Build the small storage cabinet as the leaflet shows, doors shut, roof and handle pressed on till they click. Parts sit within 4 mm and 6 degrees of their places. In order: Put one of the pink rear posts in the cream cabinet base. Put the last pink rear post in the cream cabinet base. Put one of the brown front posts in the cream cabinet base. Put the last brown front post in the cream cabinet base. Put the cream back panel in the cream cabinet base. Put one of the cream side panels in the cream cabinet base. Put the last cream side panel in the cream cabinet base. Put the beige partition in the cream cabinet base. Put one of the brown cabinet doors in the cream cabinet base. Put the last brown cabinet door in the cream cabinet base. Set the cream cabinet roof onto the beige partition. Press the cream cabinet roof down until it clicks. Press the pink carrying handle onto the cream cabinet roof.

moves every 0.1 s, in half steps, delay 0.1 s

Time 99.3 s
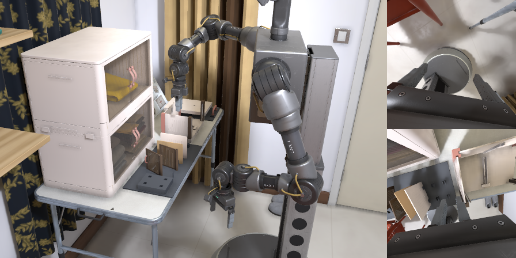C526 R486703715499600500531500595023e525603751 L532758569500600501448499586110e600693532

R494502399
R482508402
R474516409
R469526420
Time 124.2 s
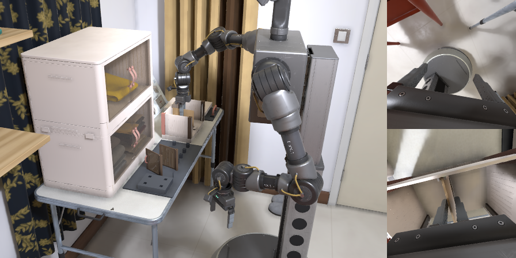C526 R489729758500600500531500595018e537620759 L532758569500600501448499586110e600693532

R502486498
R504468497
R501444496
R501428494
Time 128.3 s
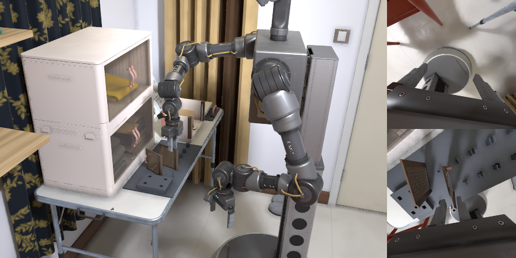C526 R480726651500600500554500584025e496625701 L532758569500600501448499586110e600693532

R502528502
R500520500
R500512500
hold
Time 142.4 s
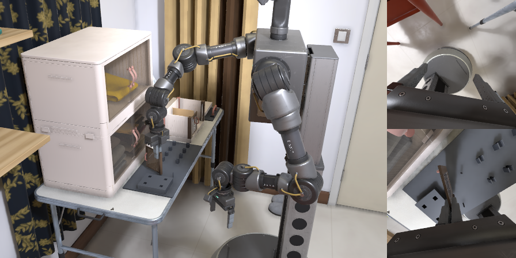C526 R463727638500600500567500574003e493622680 L532758569500600501449499586110e600692532

R513406516500496498500
R519402525500494500500
R529408539500492500500
R540416552500490498500
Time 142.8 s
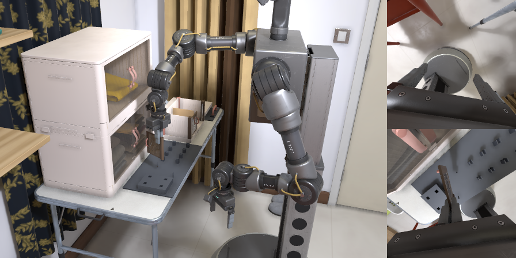C526 R466708641500600500565501576003e492607688 L532758569500600501448499586110e600692532

R548432565500486498500
R552446574500482498500e527444583
R554460584500476500500
R553470592502470500500
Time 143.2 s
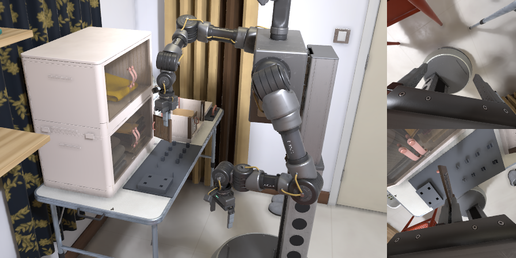C526 R475693654500600499557501582003e496594704 L532758569500600501449499586110e600693532

R552478598502464498500
R547484601500460498500
R545488604500456498500
R541490602500454500500
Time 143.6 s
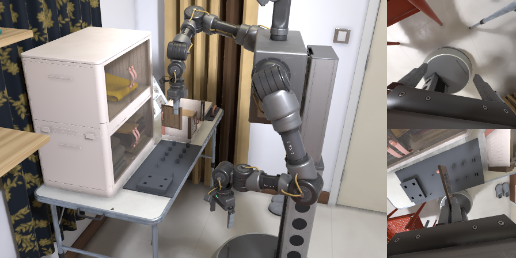C526 R485688674500600499535501594003e505588724 L532758569500600501448499586110e600693532

R539494603502452500500e563486580
R537494603502452500500e571484581
R535496605500450500500e577494576
R535498603500448500500e583512579
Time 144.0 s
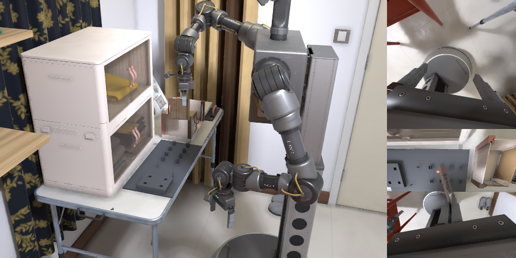C526 R493686696500600500501500600003e519586742 L532758569500600501448499586110e600693532

R533498606500446500500e589524576
R534498608502446500500
R534498610502444500500
R533500606502444500500
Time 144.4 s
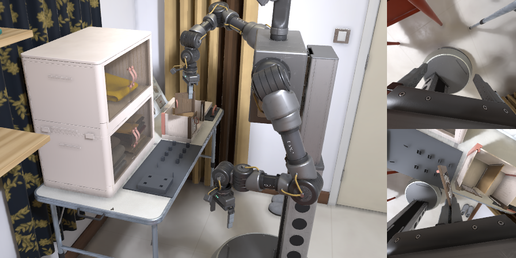C526 R500686718500600499464501593003e537589758 L532758569500600501448499586110e600693532

R531500606500444500500
R532500608500444500500e581510534
R531500606500446502500e576508527
R531500604502446502500
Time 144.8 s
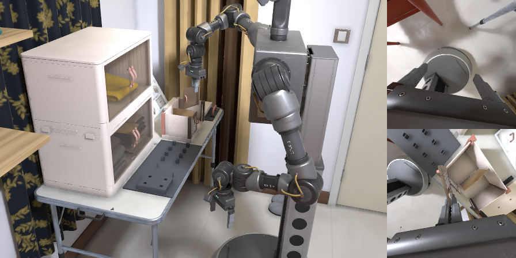C526 R507686741500600499430501572003e555592767 L532758569500600501449499586110e600693532

R530504600502446500500
R527510593502450500500e551528515
R524522577502460500500
R518530558502470500500
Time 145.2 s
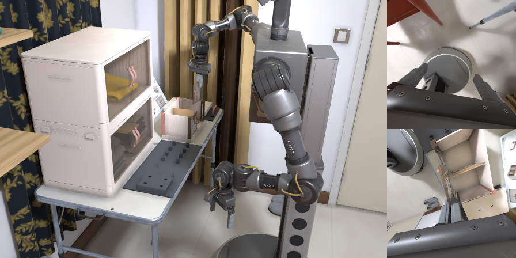C526 R513687762500600499409500541003e568596772 L532758569500600501449499586110e600693532

R510532535500480500500
R503528518500490500500
R501518506
R500510502e502514502
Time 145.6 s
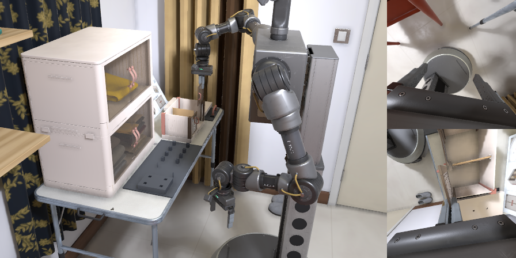C526 R515693770500600499404501527003e571599772 L532758569500600501448499586110e600693532

R500504500
hold
hold
R500498498500498500500
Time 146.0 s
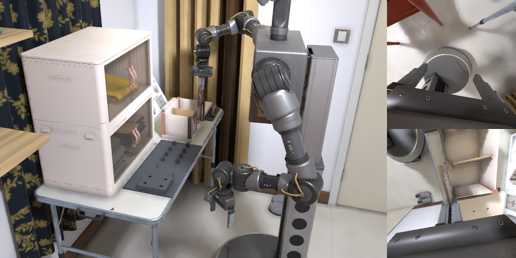C526 R515695771500600500404500527003e571601773 L532758569500600501449499586110e600693532

hold
hold
hold
R500502500
R500506498
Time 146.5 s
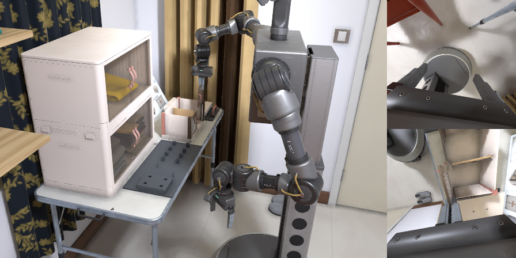C526 R515694771500600500403500526003e571601773 L532758569500600501449499586110e600693532

R502510498
R502510498
R502510498
R501510496
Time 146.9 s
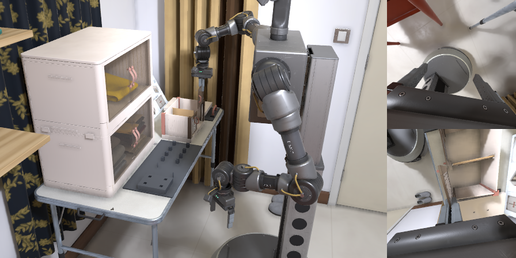C526 R515696770500600500403500526003e570601773 L532758569500600501449499586110e600693532

R502510498500502502500
R500510498
R500510498
R500510500
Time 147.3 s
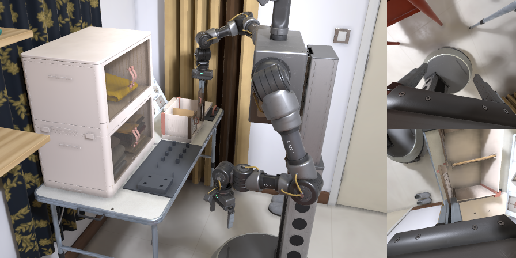C526 R516699770499600500404499527003e571602773 L532758569500600501449499586110e600693532

R500510500
R500510500e496510499
R500510500e500512500
R502510500
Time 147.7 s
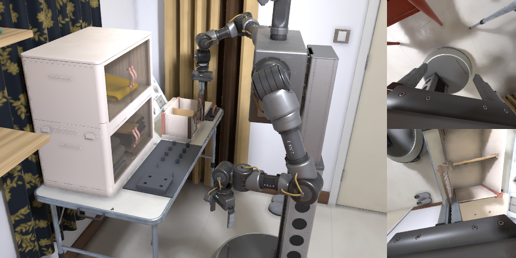C526 R516701770500600500404500527003e570603773 L532758569500600501449499586110e600693532

R500506500
R500502498
hold
hold
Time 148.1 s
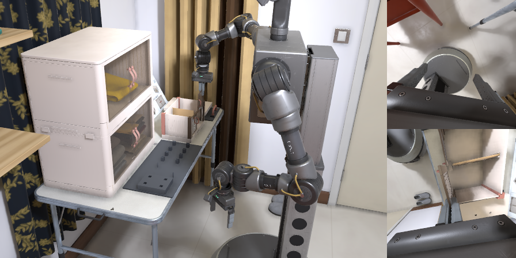C526 R516702770499600500404500527003e570605773 L532758569500600501448499586110e600693532

hold
R500516500
R500534500
R500546500
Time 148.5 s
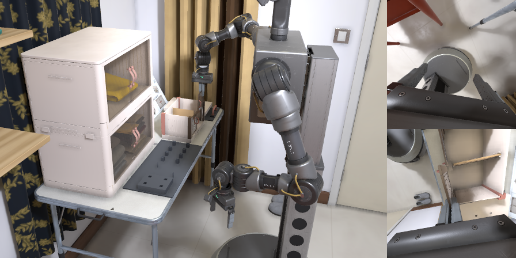C526 R516705770500600500404500527003e569605772 L532758569500600501449499586110e600693532

R500548500
R500548500
R500548500
R500548500
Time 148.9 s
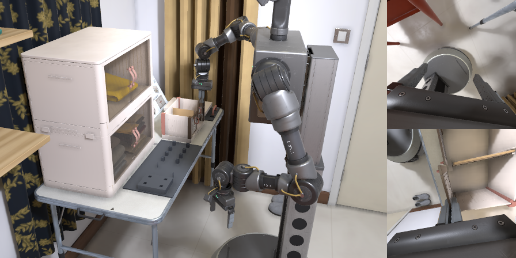C526 R516715770500600500404500527003e566609772 L532758569500600501449499586110e600693532

R500546498e489530496
R500538500e487524496
R500528500e493516497
R500520500
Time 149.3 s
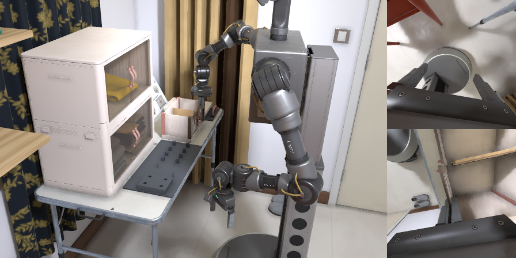C526 R516724770500600500404500527003e563614771 L532758569500600501449499586110e600693532

R500516498
R500510498500502500500
R500506500500504500500
R498502500500504500500
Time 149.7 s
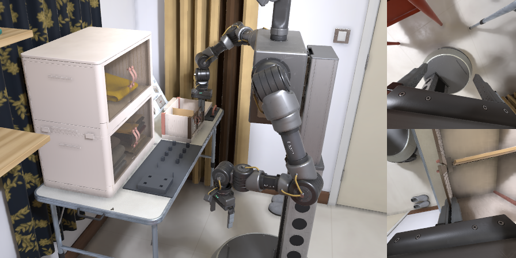C526 R516727770500600500404500528003e561616770 L532758569500600501449499586110e600693532

R498502500500504500500
hold
hold
R500500500
hold
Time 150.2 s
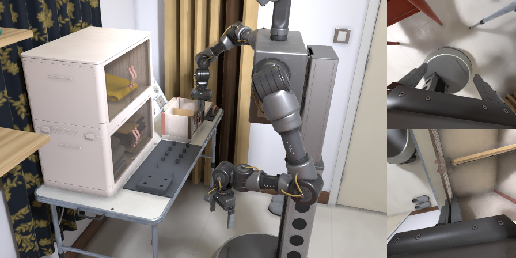C526 R515727770500600500405500530003e561616770 L532758569500600501449499586110e600693532

hold
hold
R500500500500500500514 L479494506500498502500
R500496500 L456486514
R500478500 L437482522503498504500
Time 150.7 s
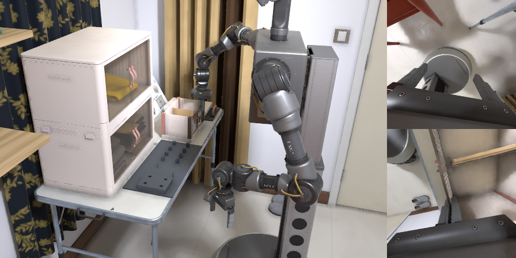C526 R515727770500600500405500530003e561616770 L531758570499600501448499585110e599694532

R500456498500502500540 L427478523503496504500
R499438494500504500540 L417474525503496506500
R499432486500506500540 L409472526501496506500
R495434470500512500540 L406472529501494506500
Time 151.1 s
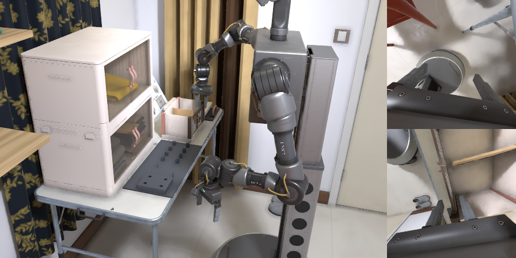C526 R515719770500600500405500531046e565612771 L516754574496600502446496584110e588699540

R491442451500520498540 L400470530503494506497
R485460428500530498536 L401468528503494506500
R482476412500538500500 L401468528503494506500
R480486402500544500500e455494490 L401468526501494506500
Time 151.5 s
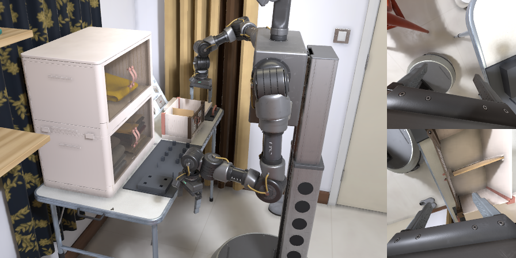C526 R514707760500600500410500544103e566609772 L496747580493600504443493582107e571702548

R482490402500544500500e445494488 L405468525503496506500
R484494411498538500500 L409470524503496506500
R487496425498534498500 L415472523503496506500
R489496441498526498500 L423472522501496506500
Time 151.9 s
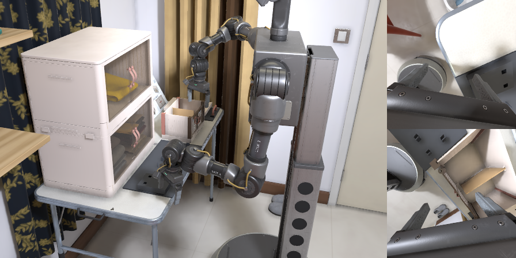C526 R510705740499600500427499568110e556608769 L476741585489599505441489580107e553702555

R493498461500518500500 L436478516501496504500
R496498476500510500500 L451482511
R498498488500504500500 L467486508500498502500
L481492506
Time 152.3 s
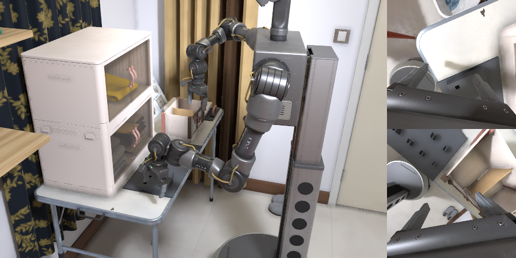C526 R508705731500600500438500578110e549608767 L462736589486599505439487578107e540699559

L491496504
hold
hold
hold
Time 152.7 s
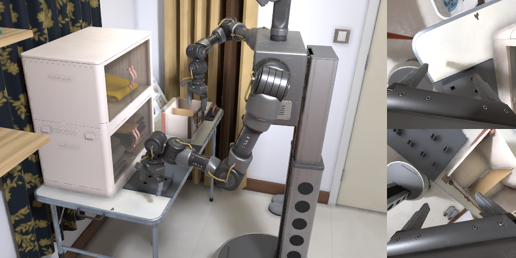C526 R508705731500600500438500578110e549608766 L459735590486599505438487578107e538698560

R502496500 L500496498
R502486500e500484500 L500486498e505486503
R500472500e500468500 L500472500e505470503
R500458498e500458500 L500458502e502458502
R500448498e502454502 L502450500e500456498
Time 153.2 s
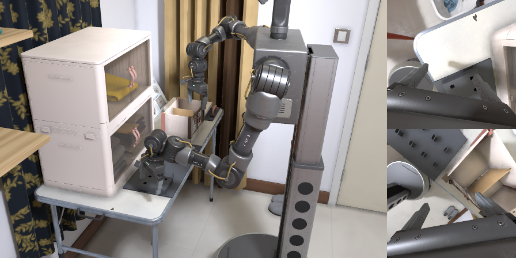C526 R508701731500600500438500578110e549605766 L459732590485599505438487578107e538695560

R500444500e502450502 L500444498e498456498
R500452500e502454500 L500452500e500458500
R502460500e500458500 L500458500e500458500
R500460500e500458500 L500460500e502458500
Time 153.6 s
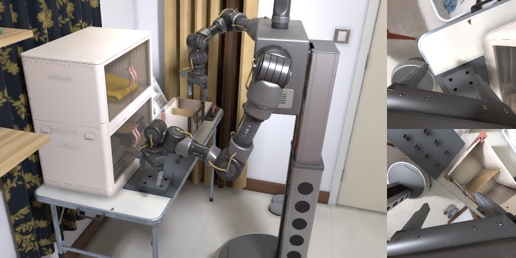C526 R508691731500600500438500578110e549595767 L459721589485599505438487578107e538686560

R500460500e500458500 L500460500e502458500
R500460500e500460500 L500460500e502458500
R500458500e500458500 L500458500e502458500
R500458500e500458500 L500458500e502458500
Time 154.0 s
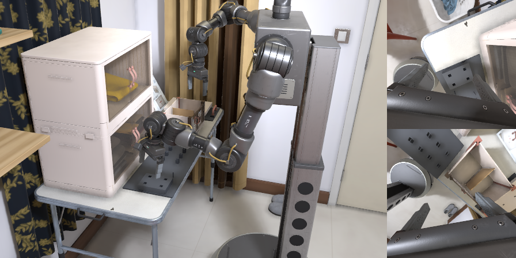C526 R508682731500600500438500578110e549587766 L459713590485599505438487578107e538677560

R500462500e500460500 L500462500e502458500
R500472500e498466498 L500474500e504460499
Re498480500 L500488500e504478499
Le502494500
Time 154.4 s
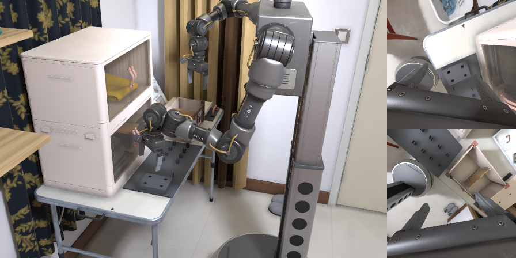C526 R508674731500600500438500578110e549578766 L459705590485599505438487578107e538668560

R500500498
hold
hold
hold
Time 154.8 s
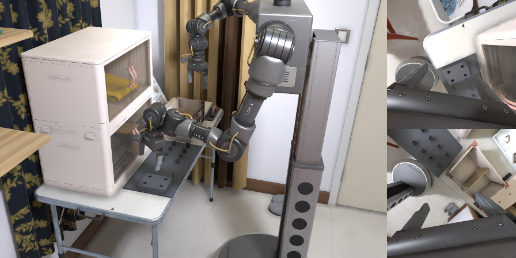C526 R508674730500600500438500578110e549578766 L459705590486599505438487578107e538668560

hold
R497502494498502502500
R489506486499504504500
R479512473497504507500
R470518459496504511500
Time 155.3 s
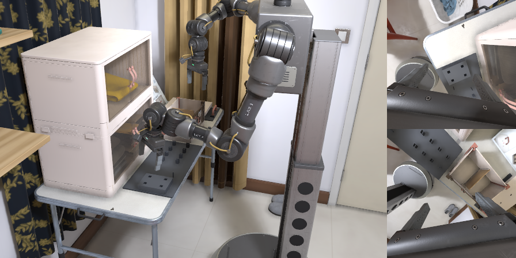C526 R507675728498600499439499579110e548578766 L459705590485599505438487578107e538668560

R463524444492508514500e477532488
R457528429489510516500e475544484
R454530415487514519500e472550483
R451530397482518522500e469556475
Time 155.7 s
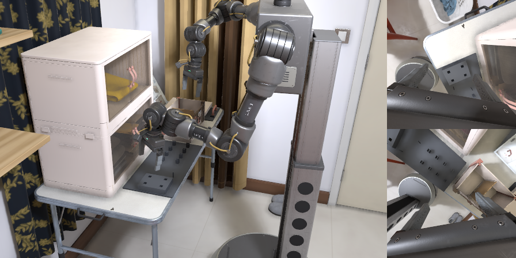C526 R499681716488599494444498583110e543584763 L459705590485599505438487578107e538668560

R450530381478522522500e468566471
R454528368471528521500e472574466
R458524357465534520500e479586461
R463518350458542518500e486596456
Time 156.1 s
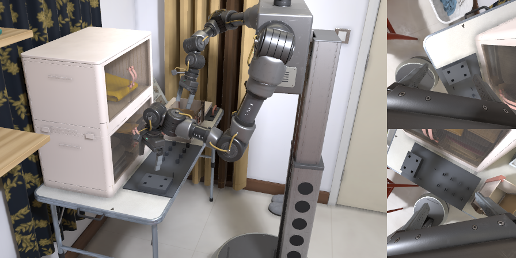C526 R489687691471594481460506591110e536597757 L459705590486599505438487578107e538668560

R470510347454548514500e493604450
R477502352451556511500e502610445
R483494363448562505500e516612440
R490488376445568498500e527614436
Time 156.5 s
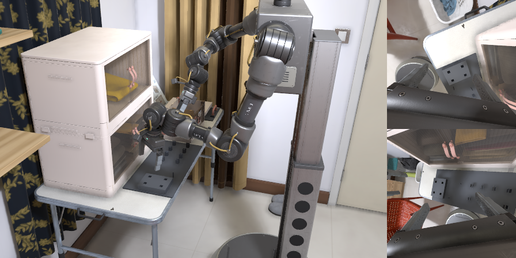C526 R484689660454582466493535593110e534618747 L459705590486599505438487578107e538668560

R497488391444572492500e541614432
R501490413443578486500e552610428
R508494433444582480500e564604426
R516500454447584475500e572596424
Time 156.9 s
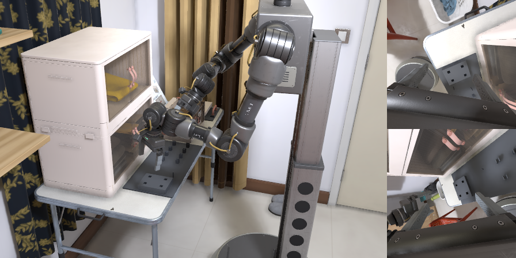C526 R483687639441572464541566563110e541641732 L459705590486599505438487578107e538668560

R523508471450584470500e580586423
R532516488455582465500e582574422
R540524499459580463500e582562426
R548530506462578460500e579550431
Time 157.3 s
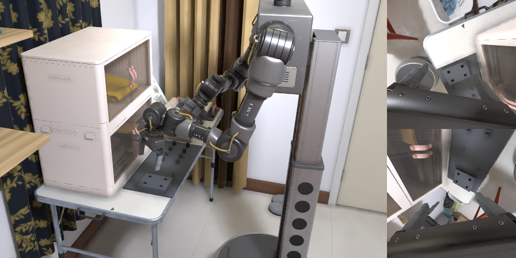C526 R488689634440576475578563503110e557659716 L459705590486599505438487578107e538668560

R554534509466572459500
R557534510473566462500
R561536511477560463500
R557532510482552467500
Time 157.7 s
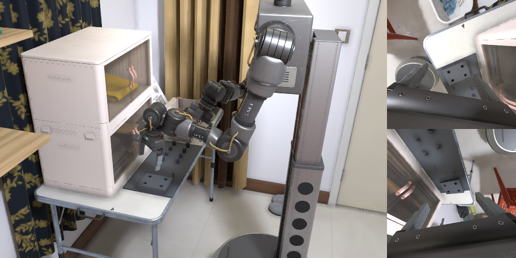C526 R500696636453587484580534450110e574668702 L459705590485599505438487578107e538668560

R552528507485542470500
R545522504490534475500
R537516503493526481500
R523508504496516489500
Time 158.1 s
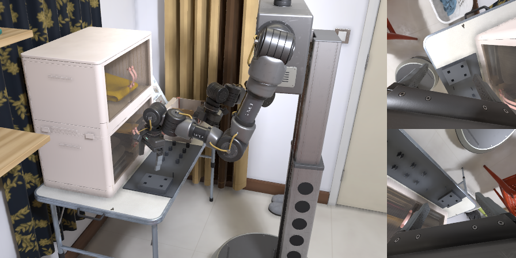C526 R511702637467593487566513426110e585671693 L459705590485599505438487578107e538668560

R511504502499508494500
hold
R500500500500500500500
hold
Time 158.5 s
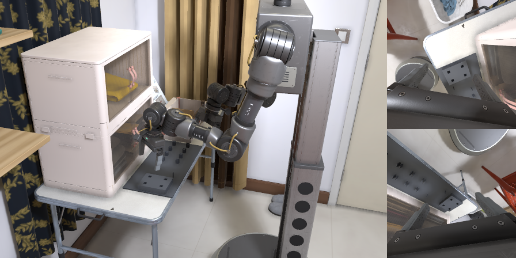C526 R513703637470595487562509422110e587671692 L459705590486599505438487578107e538668560

hold
hold
B500500496
B500500489
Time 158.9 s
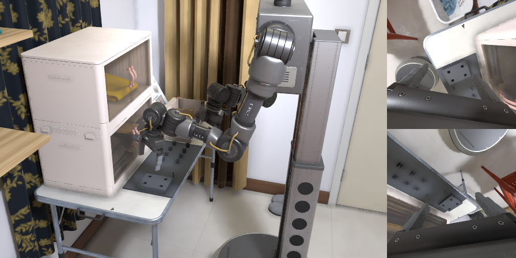C526 R513703637470595487562509422110e587671692 L459705590485599505438487578107e538668560

B500500480
R500500502 B500500472
B500500464
L500500502 B500500457
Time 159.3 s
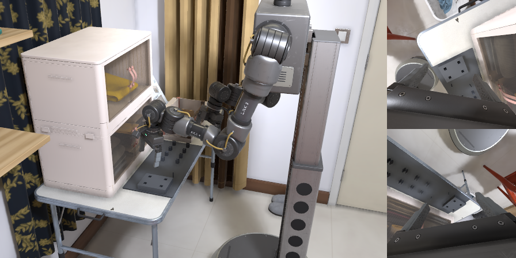C526 R515703643469595489557509418110e592671692 L458705598486599506444487582107e535668563

L500500502 B500500450
B500500445
B500500440
B500500433
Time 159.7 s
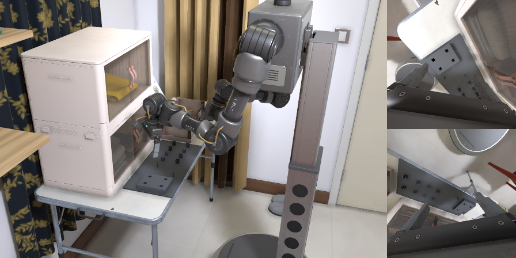C526 R520703654468595494544509411110e603671691 L457705619487599508457487589107e529668572

L500498502 B500500428
R502500502 B500500425
R502500502500502500500 B500500422
B500500418
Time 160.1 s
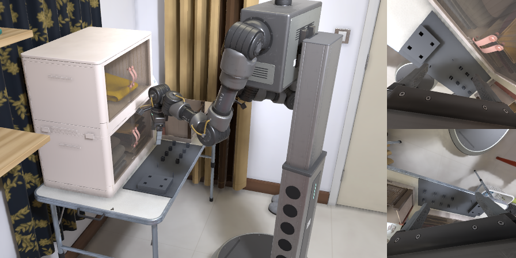C526 R531703669467595501523509403110e620671687 L462705649489599511477487596107e522668586

B500500416
B500500416
L502500500502500500500 B500500416
B500500417
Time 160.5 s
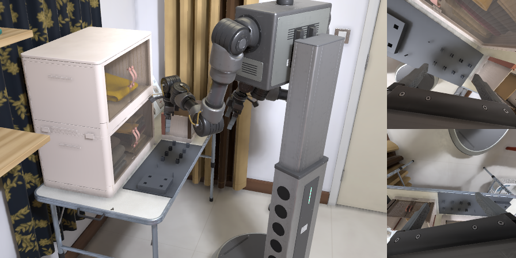C526 R547703683469595509498509400110e638671679 L475705680492599513502487599107e518668605

B500500418
B500500421
B500500423
B500500426
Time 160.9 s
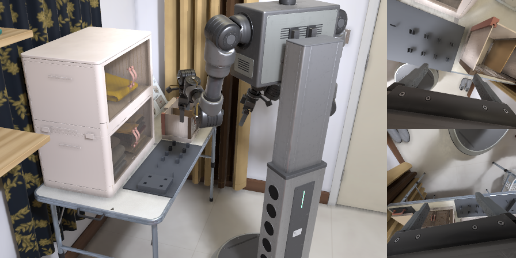C526 R566703691472595516474509404110e653671666 L495705706496599515526486596107e519668623

B500500431
B500500437
B500500443
R498500500 L498500498 B500500449
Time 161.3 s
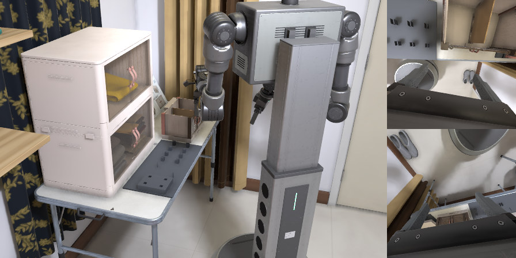C526 R582703695476595522455509411110e662671652 L517705724499599516544486589107e523668638

B500500456
B500500463
L498500500 B500500470
B500500478
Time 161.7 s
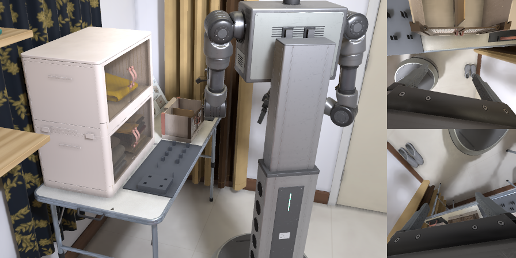C526 R593703696479595525444509418110e667671642 L531705733501599516555486582107e527668647

R498500498500498500500 B500500486
L498500498 B500500494
hold
hold
